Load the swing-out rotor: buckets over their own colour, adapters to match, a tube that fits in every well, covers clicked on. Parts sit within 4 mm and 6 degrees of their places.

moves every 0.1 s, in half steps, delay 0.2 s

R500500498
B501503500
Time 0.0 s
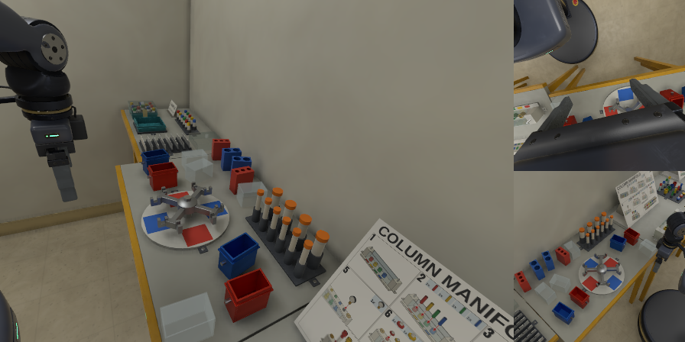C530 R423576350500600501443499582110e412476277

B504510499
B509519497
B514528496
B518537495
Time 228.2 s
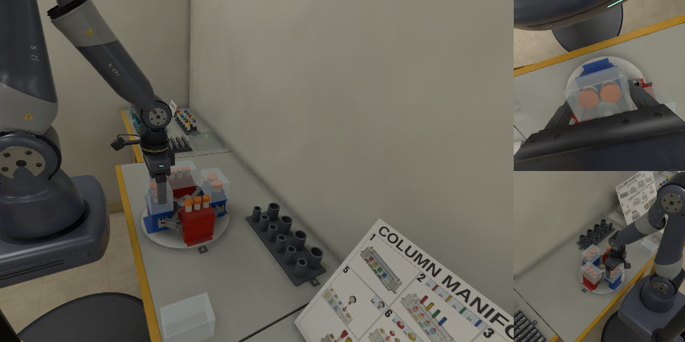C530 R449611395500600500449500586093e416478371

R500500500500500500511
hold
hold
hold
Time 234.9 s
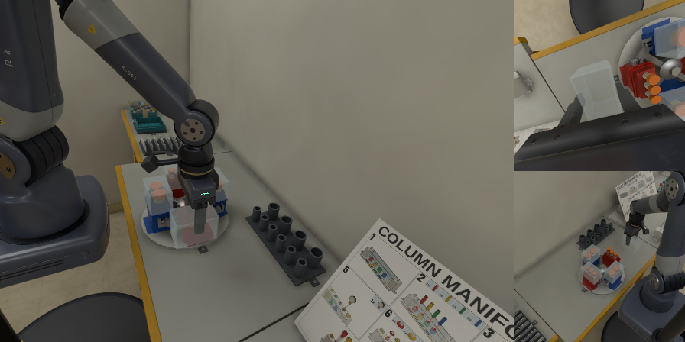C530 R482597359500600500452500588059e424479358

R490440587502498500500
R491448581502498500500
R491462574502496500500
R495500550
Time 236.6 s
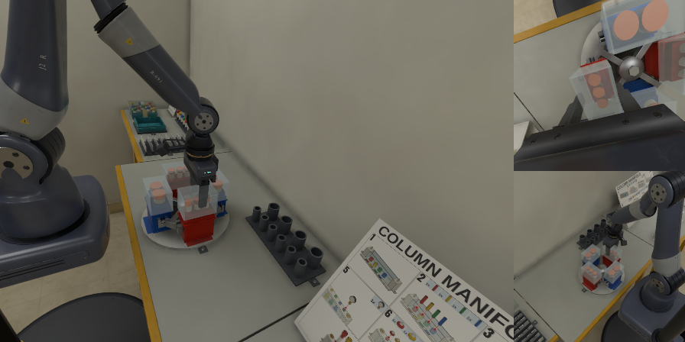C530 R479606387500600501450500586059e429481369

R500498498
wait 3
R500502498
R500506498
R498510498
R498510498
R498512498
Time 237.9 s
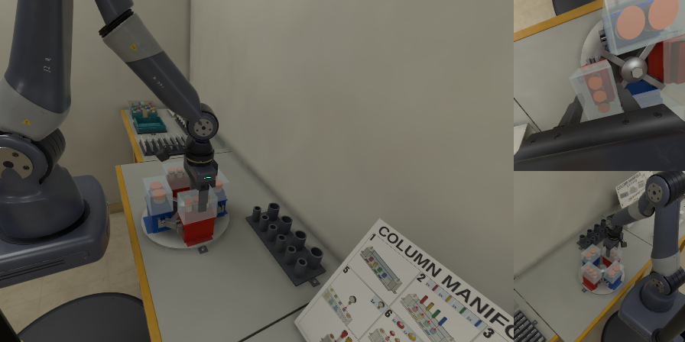C530 R479609387500600501450500586059e432482370

hold
hold
hold
R498506498
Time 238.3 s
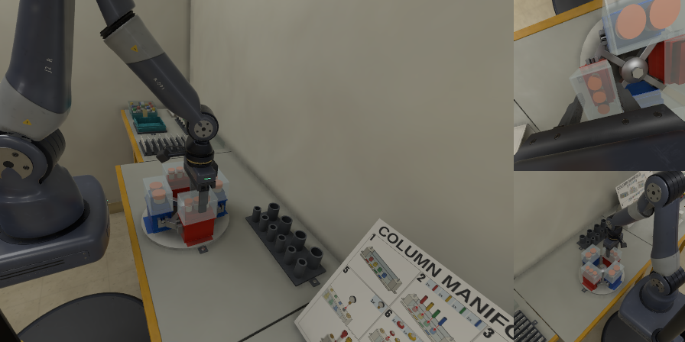C530 R479610387500600501450500586059e432483370

R498512498
R498518498
R498522498
R500526498
R500528498
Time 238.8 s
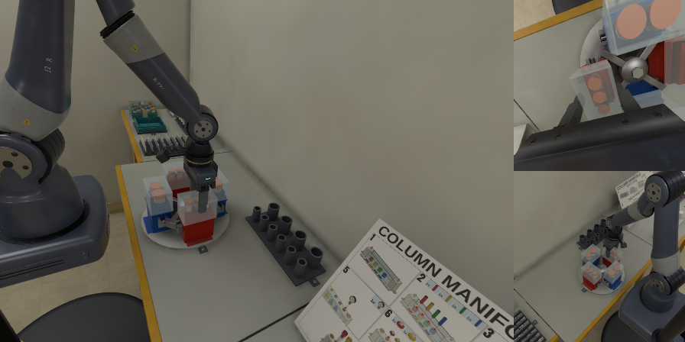C530 R479610387501600501450500586059e433483370

hold
hold
R500518498
R498508498498500502500
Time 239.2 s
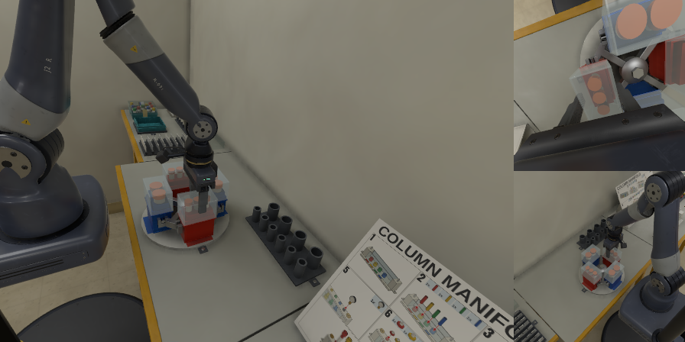C530 R479610387501600501450500586059e433483370

R500500498
R500492498
R500490498
R500490500
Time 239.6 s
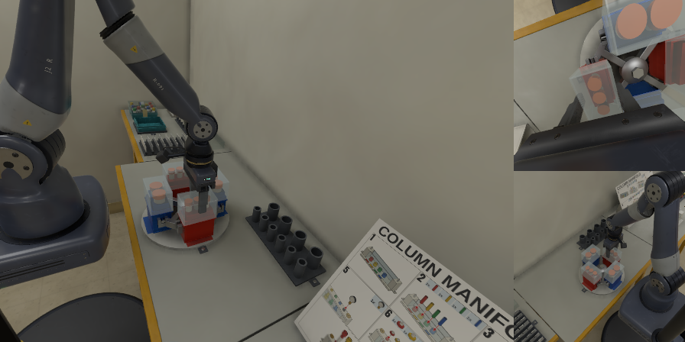C530 R479610387501600501450500586059e432483370

R498492500
hold
hold
hold
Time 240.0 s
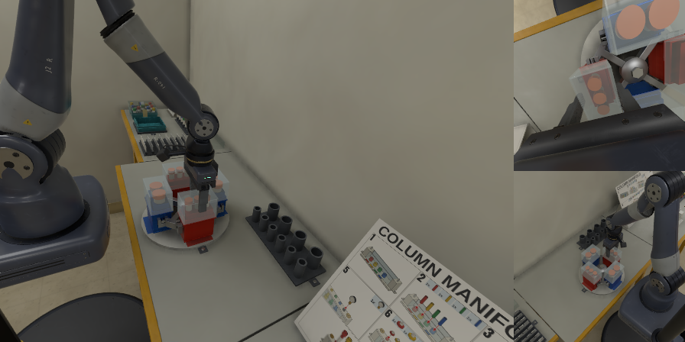C530 R479609387500600500450500586059e432483370

R500500498
R500504498
hold
R500500500
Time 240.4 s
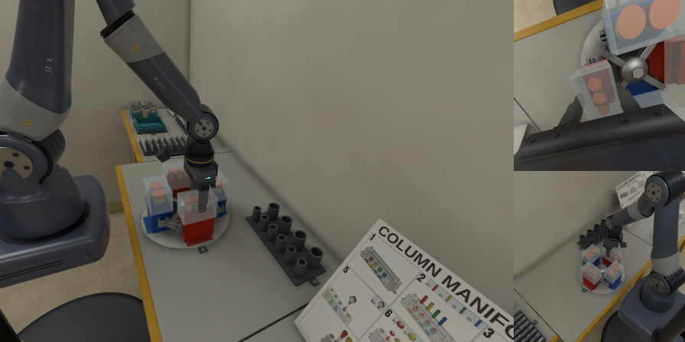C530 R479610387500600500450500586059e432483370

hold
R500500500500500500512
hold
hold
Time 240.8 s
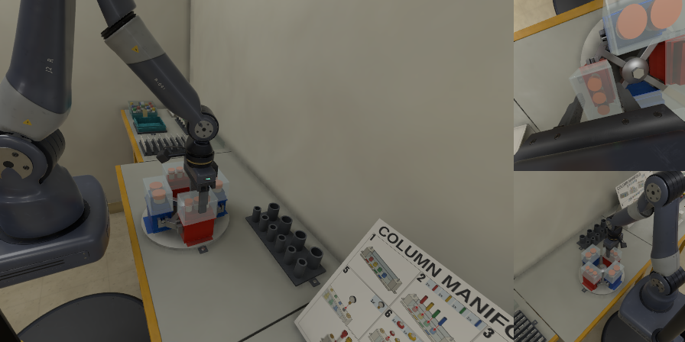C530 R479610387500600500450500586059e433483370

hold
hold
hold
hold
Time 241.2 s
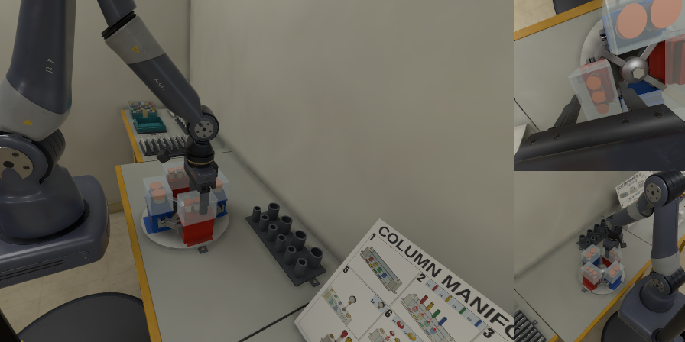C530 R479610387500600500450500586071e433483370

R498474500500500500539
R498446498
R492428495
R485418493
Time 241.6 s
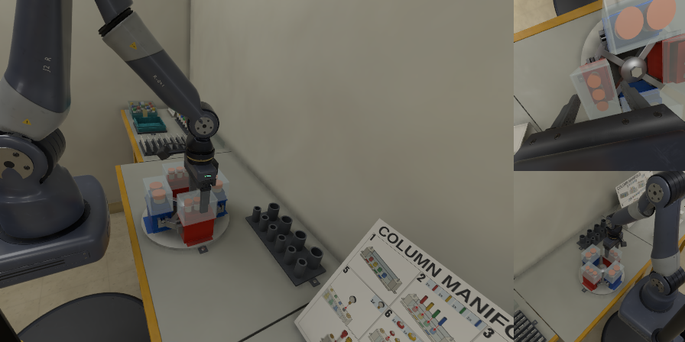C530 R479605387500600500450500586086e428481369

R475408492
R471406489
R473422489
R479444490
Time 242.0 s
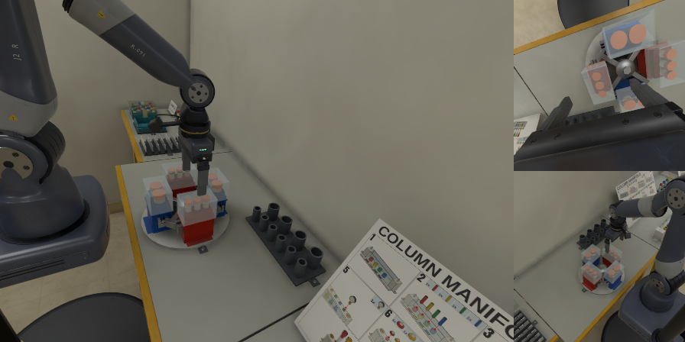C530 R474586385501600500450500586110e410476362

R485470493
R492490495
R496500498
hold
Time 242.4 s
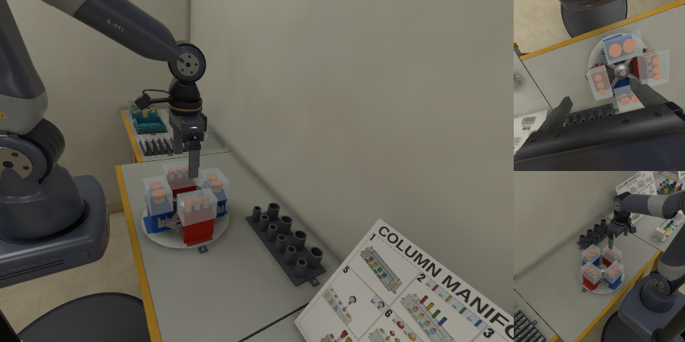C530 R471578383501600500449500586110e402476359

R500500500
hold
hold
hold
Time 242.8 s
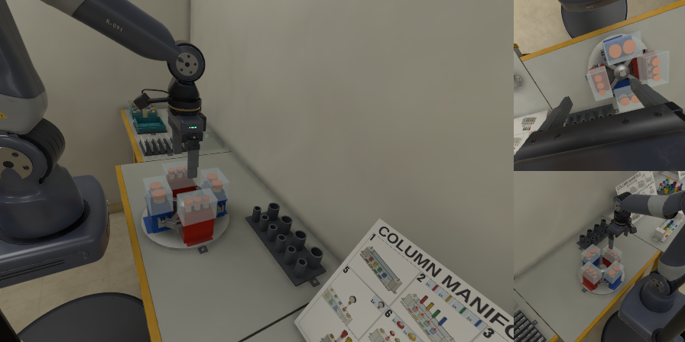C530 R470578383500600500450500586110e402476359

hold
hold
hold
hold
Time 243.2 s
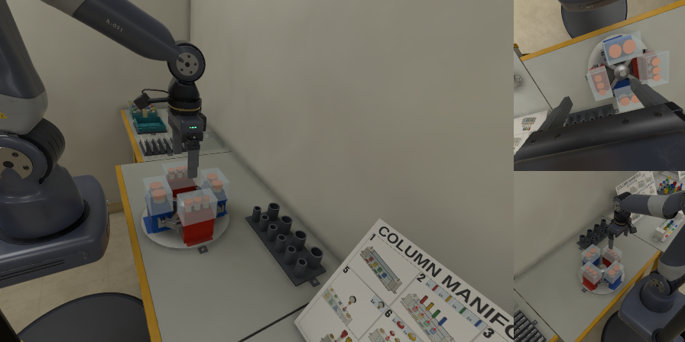C530 R470578383500600500450500586110e402476359

done
